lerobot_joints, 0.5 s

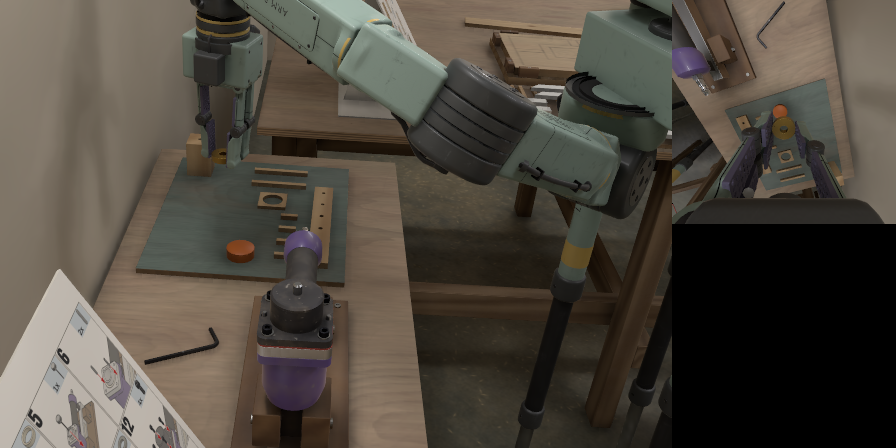R joints -32 114 75 93 64 101 62, 686 -167 198, 1 -1 -100, 77 -63 1, 28. Torso joints 580. Camera 898 758 666, -32 -79 -52, -94 34 6
{"j1.pos": -32.2, "j2.pos": 114.4, "j3.pos": 75.4, "j4.pos": 93.5, "j5.pos": 64.4, "j6.pos": 101.2, "j7.pos": 62.2, "grip.pos": 23, "t1.pos": 580.2}

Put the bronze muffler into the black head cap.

{"j1.pos": -48.1, "j2.pos": 113.6, "j3.pos": 69.6, "j4.pos": 95.2, "j5.pos": 63.7, "j6.pos": 106.4, "j7.pos": 73.5, "grip.pos": 15, "t1.pos": 580.4}
